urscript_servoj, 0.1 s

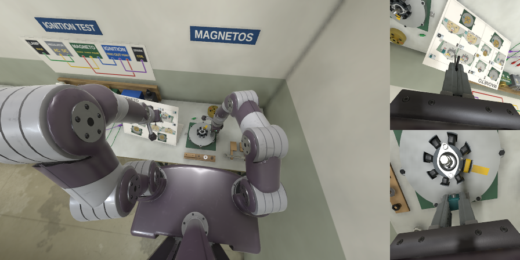R joints -14 48 39 71 19 22 86, 466 -62 878, 0 13 -99, 100 1 0, 19. L joints 11 -19 29 137 3 3 -2, 355 247 1151, 49 9 -87, -21 98 -1, 3. Torso joints 829. Base. Camera 8 8 1688, 49 6 -87, 11 -99 0
servoj([-0.2372, 0.8293, 0.6735, 1.2357, 0.3305, 0.3892, 1.4960]) # right
rq_move(204) # right
servoj([0.1966, -0.3250, 0.5044, 2.3858, 0.0579, 0.0545, -0.0407]) # left
rq_move(246) # left
set_torso([0.829])
set_base([0.000, 0.000, 0.0000])

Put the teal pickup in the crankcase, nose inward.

servoj([-0.2420, 0.8468, 0.6740, 1.2242, 0.3355, 0.3821, 1.4954]) # right
rq_move(254) # right
servoj([0.1966, -0.3266, 0.5046, 2.3873, 0.0582, 0.0539, -0.0410]) # left
rq_move(255) # left
